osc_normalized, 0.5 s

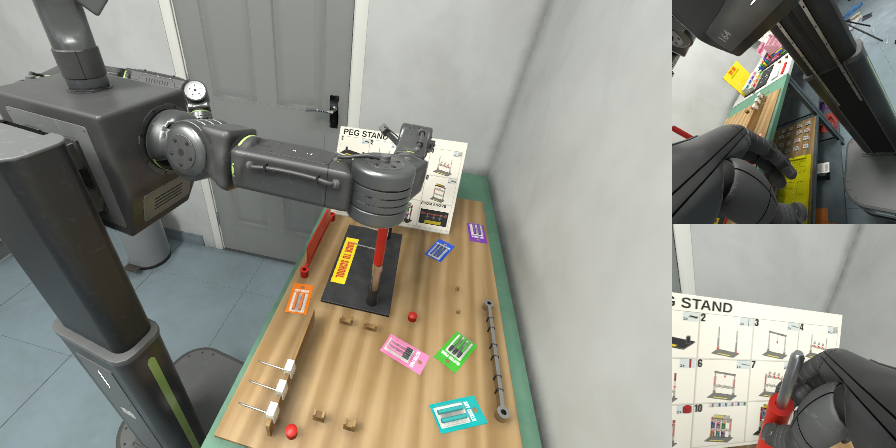R 519 -459 261, 20 42 -89, 93 -36 4, 14, tips 13 25 104, 20 52 105, 5 52 106, -9 36 47, -18 35 43. L 381 112 212, -6 -6 -100, 73 68 -9, 21, tips 12 -23 105, 20 -57 106, 5 -57 105, -8 -34 55, -18 -33 50. Base. Camera -331 -626 706, 74 30 -60, 40 -91 4

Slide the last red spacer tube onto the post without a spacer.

[0.000, 0.000, 0.000, 0.000, 0.000, 0.000, 0.42, -0.003, -0.122, 0.028, 0.007, 0.071, 0.011, -0.003, 0.085, 0.019, 0.000, 0.000, 0.000, 0.000, 0.000, 0.000, 0.000, 0.000, 0.000, 0.000, 0.000, 0.000, 0.47, 0.000, 0.000, 0.000, 0.000, 0.000, 0.000, 0.000, 0.000, 0.000, 0.000, 0.000, 0.000, 0.000, 0.000, 0.000, 0.000, 0.000, 0.000]
